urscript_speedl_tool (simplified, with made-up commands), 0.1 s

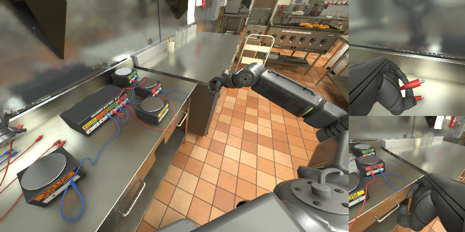R 165 349 517, -54 84 2, -1 -3 100, 8, tips 15 25 91, 15 55 91, 5 36 62, -8 33 56, -18 32 50. L -672 432 340, -11 74 66, 99 4 12, 3, tips 15 -27 90, 15 -49 91, 5 -37 54, -9 -35 49, -18 -35 44. Base. Head -20 45. Camera 560, 0 71 71, 100 0 0

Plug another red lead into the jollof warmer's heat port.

right: speedl(in_tool([0.000, 0.000, 0.000, 0.00, 0.00, 0.00]), a=5)
right: rq_move(229)
right: set_thumb([0.000, 0.000, 0.000])
right: set_index([0.000, 0.000, 0.000])
right: set_middle([0.000, 0.000, 0.000])
right: set_ring([0.000, 0.000, 0.000])
right: set_little([0.000, 0.000, 0.000])
left: speedl(in_tool([0.137, -0.021, -0.225, 0.25, 0.47, 0.06]), a=5)
left: rq_move(255)
left: set_thumb([0.000, 0.000, 0.000])
left: set_index([0.000, 0.000, 0.000])
left: set_middle([0.000, 0.000, 0.000])
left: set_ring([0.000, 0.000, 0.000])
left: set_little([0.000, 0.000, 0.000])
set_base([0.000, 0.000, 0.00])
set_head([0.00, 0.00])
